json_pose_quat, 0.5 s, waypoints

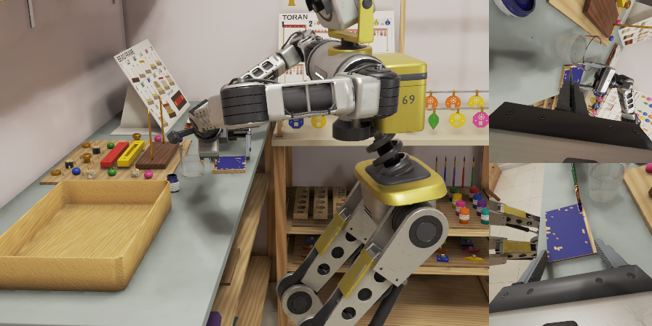R 300 -301 17, 13 73 -67, 98 -18 0, 89. L 367 -127 90, -12 -77 -63, -11 -62 78, 5. Base. Camera 506 1539 591, -13 -94 -31, -99 14 -4
{"right": {"position": [0.300, -0.301, 0.017], "rotation": [0.260, -0.701, -0.587, -0.311], "gripper": 0.089}, "left": {"position": [0.367, -0.127, 0.090], "rotation": [0.429, 0.899, -0.076, -0.032], "gripper": 0.005}, "base": [0.000, 0.000, 0.000]}

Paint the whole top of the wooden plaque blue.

{"right": {"rotation": [0.259, -0.701, -0.587, -0.311], "gripper": 0.079}, "left": {"position": [0.371, -0.102, 0.089], "rotation": [0.421, 0.903, -0.077, -0.032], "gripper": 0.000}}
